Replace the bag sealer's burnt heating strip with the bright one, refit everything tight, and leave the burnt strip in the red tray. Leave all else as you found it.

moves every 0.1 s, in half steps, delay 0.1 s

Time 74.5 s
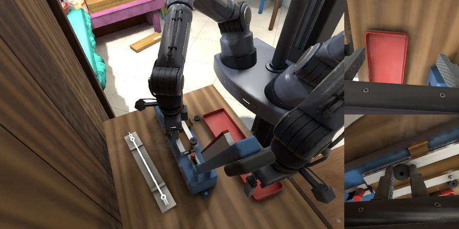C550 R488642348500600500482500598022e504555419 L549638301500600500406500465110e602531334

R500496503499394498500e472520511
R500496503502394499500
R500496503500392500500
R501496502500392500500
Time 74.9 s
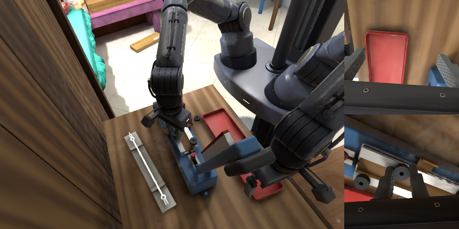C550 R488642348500600500417500556022e499558421 L549638301500600500406500465110e602531334

R501496502500394500500
R500496503500392500500e478522509
R500496503500392500500
R500496503500394500500
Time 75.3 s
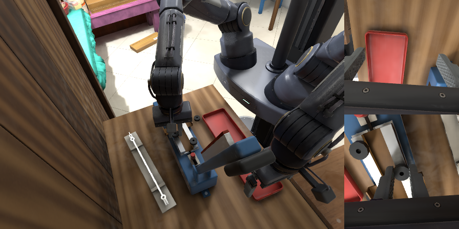C550 R488642348500600500403500478022e495562423 L549638301500600500406500465110e602531334

R500496503500394500500
R500496503500394500500
R501496502500392500500
R500500503500390500500e481526503
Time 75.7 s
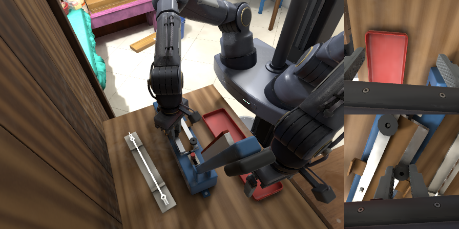C550 R488642348500600500448500415022e492565424 L549638301500600500406500465110e602531335

R501500504500392500500
R501498504500392500500
R501498502500394500500
R501498502500392500500
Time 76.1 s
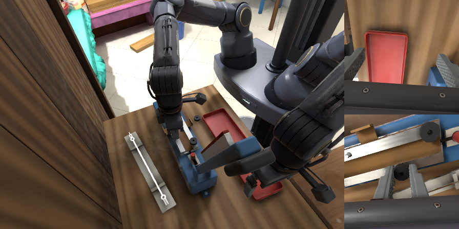C550 R488642348500600500526500403022e489569425 L549638301500600500406500465110e602531334

R500498503499402498500e489522502
R501496504499438498500
R500496503500476500500
R501496502
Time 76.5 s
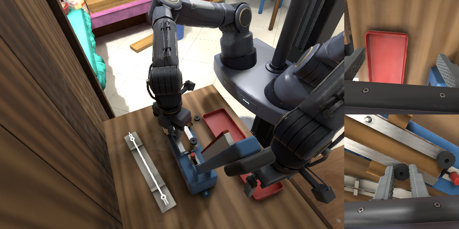C550 R488642348501600500581499441022e487573426 L549638301500600500406500465110e602532335

hold
hold
R505480503500508500500
R510466505500522500500
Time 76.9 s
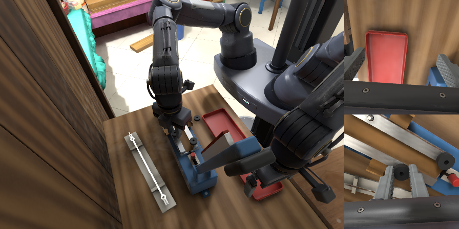C550 R488641348500600500581500442022e487573425 L549638301500600500406500465110e602532335

R524470506500554500500
R538482509500586500500
R547490512500606500500e515470502
R547496512500610500500e516472500
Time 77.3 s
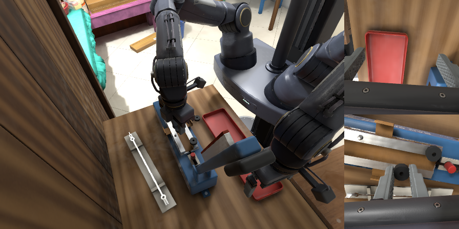C550 R492636348500600500561500421022e490567426 L549638301500600500406500465110e602532335

R548500509500614500500e521468497
R549500510500614500500e526466496
R547498512500612500500e529468496
R547498512500612500500e530468495
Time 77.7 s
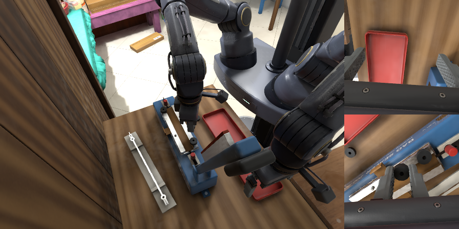C550 R503636350500600500471500404022e494559426 L549638301500600500406500465110e602531334

R549502510500616500500
R546508510500614500500
R540518510502612499500
R535526509500614500500
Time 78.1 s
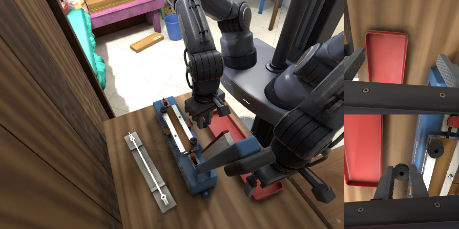C550 R514637352500600500409500458022e502552425 L549638301500600500406500465110e602531334

R525536507500614500500
R515542505500612500500e523496480
R508546503500614500500
R503546503500608500500
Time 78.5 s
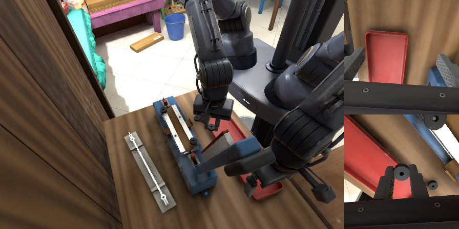C550 R519645353500600501409500541022e509549421 L549638301500600500406500465110e602531334

R503546503498598501500
R501546502498578501500
R500550503500546500500
R500552503500516500500
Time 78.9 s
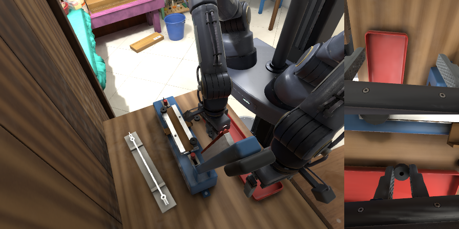C550 R520654353500600500452500588022e514549415 L549638301500600500406500465110e602531334

R500540503
R500528503498500501514
R501514502
hold
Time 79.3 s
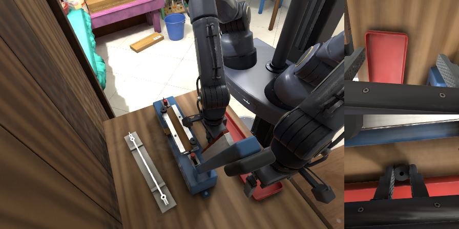C550 R519664353500600500465500594022e514553411 L549638301500600500406500465110e602531334

hold
hold
hold
hold
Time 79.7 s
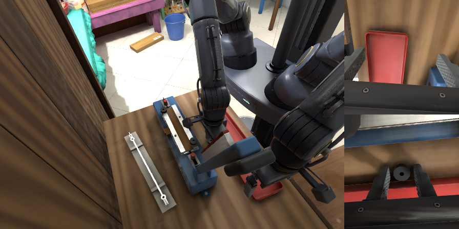C550 R519665353500600500465500594036e514554411 L549638301500600500406500465110e602531334

hold
R500478503
R500454503500502500500
R501426502500518500500e504468531
R500408500500538500500
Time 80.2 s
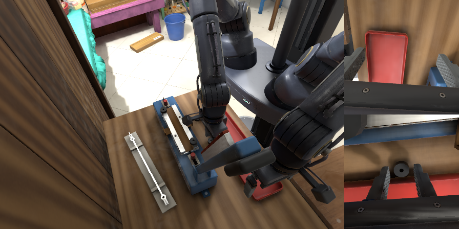C550 R519660353500600500465500594036e515551413 L549638301500600500406500465110e602531334

R489402494500568500500
R474408483500592500500
R451436463500606500500
R434472449500606500500
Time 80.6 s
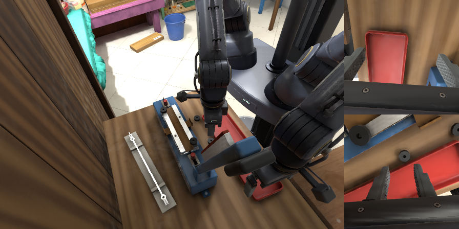C550 R517640351500600500513500599036e520543419 L549638301500600500406500465110e602531334

R436502452500592500500
R454522466498570501500
R475530484498540501500
R492528497498516501476
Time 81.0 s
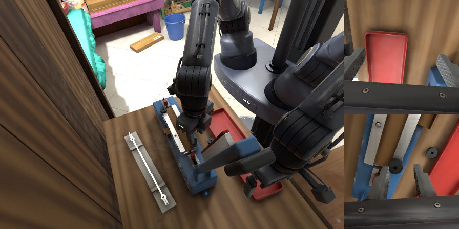C550 R505638341500600500568499573036e521549411 L548638301500600500406500465110e602531334

R498516501
hold
R500500503500500500500
R500498503
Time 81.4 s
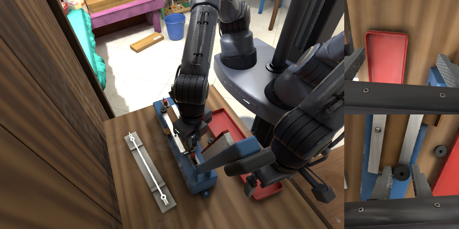C550 R503643340500600500577500564023e521551409 L549638301500600500406500465110e602531334

hold
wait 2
R500498503500454500500
R500498503500408500500e467510511
R500498503499390498500
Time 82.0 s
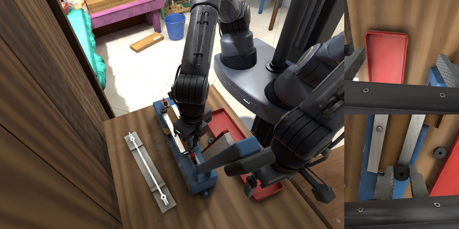C550 R503643340500600500568500573023e520551409 L549638301500600500406500465110e602531334

R500498503499388498500
R500498503500388500500
R500498503500390500500
R500498503500392500500
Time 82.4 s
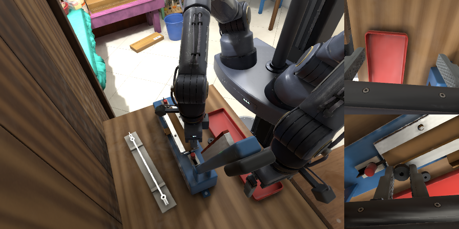C550 R503643340500600500502500600022e513554412 L549638301500600500406500465110e602531334

R500498503500390500500
R500498503500388500500
R500498503500390500500e473522505
R500498503500388500500
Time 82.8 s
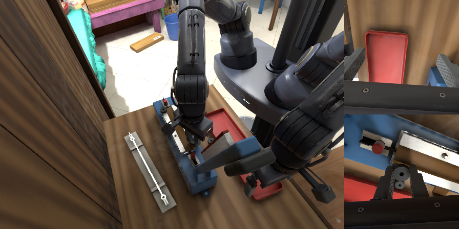C550 R503643340500600500428500569022e508556413 L549638301500600500406500465110e602531334

R500498503500390500500
R500498503500390500500
R500498503500388500500
R500498503500390500500
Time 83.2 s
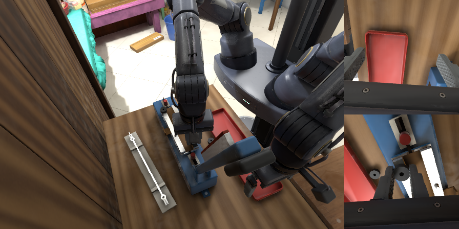C550 R503643340500600500402500482022e503560415 L549638301500600500406500465110e602531335

R500498503500392500500e479522503
R500498503500390500500
R500498503500390500500
R500498503500388500500
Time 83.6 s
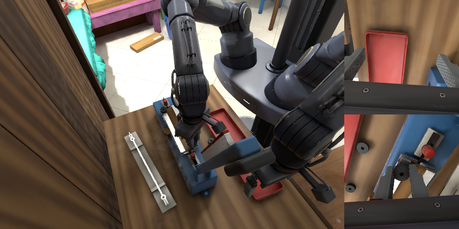C550 R503643340500600500446500416022e499564416 L549638301500600500406500465110e602531334

R500498503500390500500
R500498503500388500500e483524502
R500498503500388500500
R500498503500390500500
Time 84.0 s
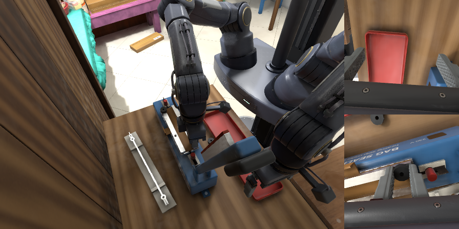C550 R503643340500600500527500404022e496568416 L549638301500600500406500465110e602531334

R500498503500396500511
R500498503500432500500
R500498503500476500500
R503498503500538500500
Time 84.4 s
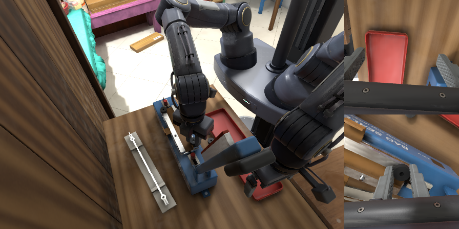C550 R503643340500600500581500441024e493571417 L549638301500600500406500465110e602531334

R504498502500586500500e507492496
R504498502500608500500
R501500504500610500500
R500498503500610500500
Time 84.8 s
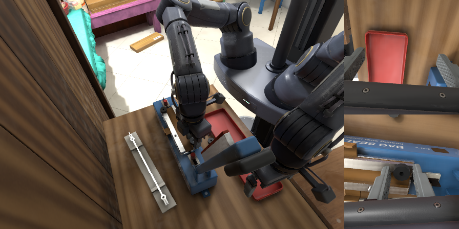C550 R503643340500600500545500411033e495569416 L549638301500600500406500465110e602531334

R501496502500608500500
R501498502500612500500e513488497
R503498503500610500500
R500498503500610500500
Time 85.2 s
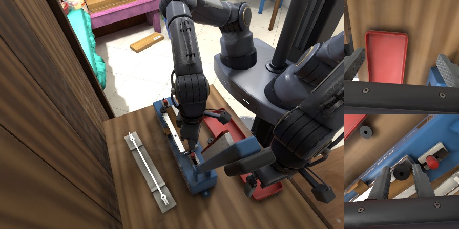C550 R503643340500600500474500403033e498565416 L549638301500600500406500465110e602531334

R500498503500612500500
R503498503500610500500
R503498503500610500500
R500498503500610500500e516488494
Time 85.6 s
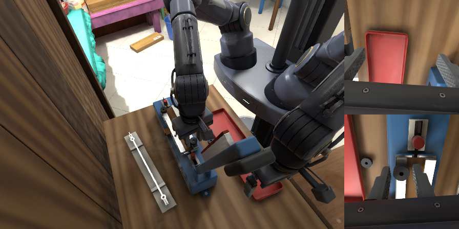C550 R503643340500600500411501454033e502561415 L549638301500600500406500465110e602531334

R500498503500612500500
R500498503500612500500
R501498502500612500500
R501498502500608500500
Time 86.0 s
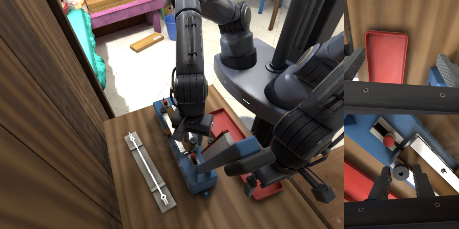C550 R503643340501600500411500545033e507557414 L549638301500600500406500465110e602531334

R503498503501610502500e520490493
R501498504501610502500
R500500503500610500500
R500498503498610501500
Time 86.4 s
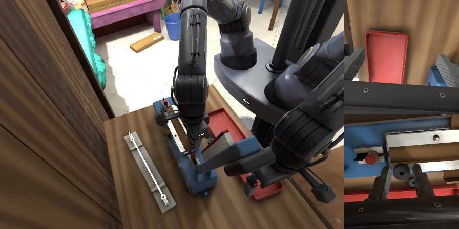C550 R503643340500600501474499596033e512555412 L549638301500600500406500465110e602531334

R500498503498608501500
R501498502500612500500
R501498502500602500479
R501498502500568500500
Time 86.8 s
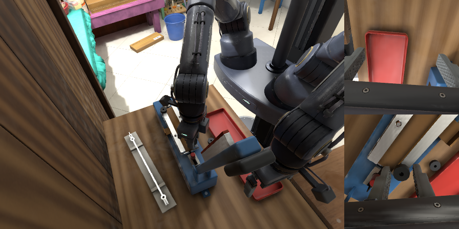C550 R503643340500600500553500585033e518552410 L549638301500600500406500465110e602531334

R501498504500522500500
R501500504500462500500
R500498503498414501500e471510509
R501498502500392500500
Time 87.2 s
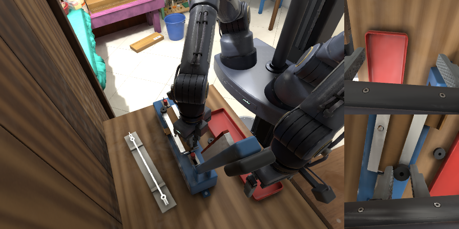C550 R503643340500600500573500568024e520551409 L549638301500600500406500465110e602531334

R501498502499390498500
R501498502499390498500
R500498503500390500500
R501498504500390500500
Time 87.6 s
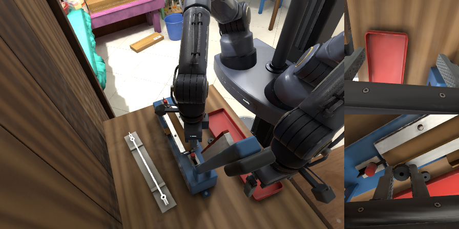C550 R503643340500600500502500600024e513554412 L549638301500600500406500465110e602532335

R501498504500388500500
R501498504500392500500
R501498504500390500500e470520505
R501498504500388500500
